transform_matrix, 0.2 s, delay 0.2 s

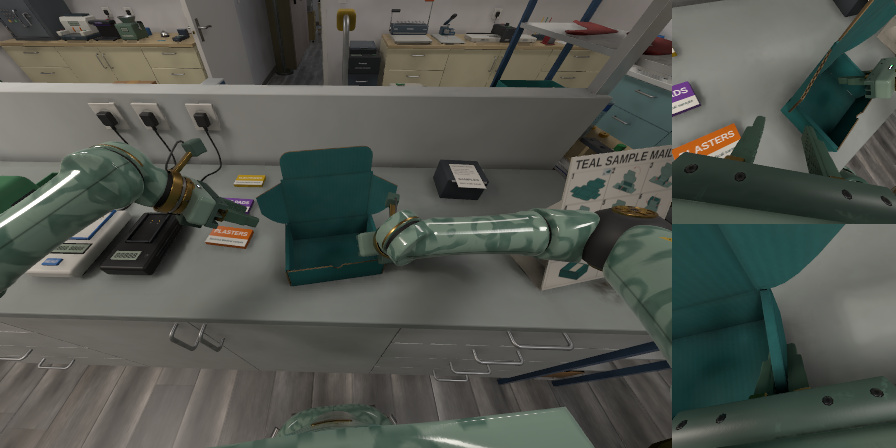R 483 -130 21, 55 3 -83, 7 -100 1, 9. L 496 158 140, 31 -57 -76, -78 -61 14, 48. Base. Head -5 49. Camera 152 -6 484, 66 -6 -75, -8 -100 0
right matrix: 0.831 0.073 0.552 0.483 0.066 -0.997 0.033 -0.130 0.553 0.009 -0.833 0.021; gripper: 0.009
left matrix: 0.541 -0.781 0.312 0.496 -0.549 -0.609 -0.573 0.158 0.638 0.138 -0.758 0.140; gripper: 0.048
base: 0.000 0.000 0.000
head: -0.083 0.849

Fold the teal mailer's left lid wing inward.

right matrix: 0.821 0.074 0.566 0.484 0.066 -0.997 0.035 -0.130 0.567 0.008 -0.824 0.010; gripper: 0.008
left matrix: 0.068 -0.996 0.054 0.559 -0.592 -0.084 -0.802 0.165 0.803 0.023 -0.595 0.154
base: 0.000 0.000 0.001
head: -0.081 0.849
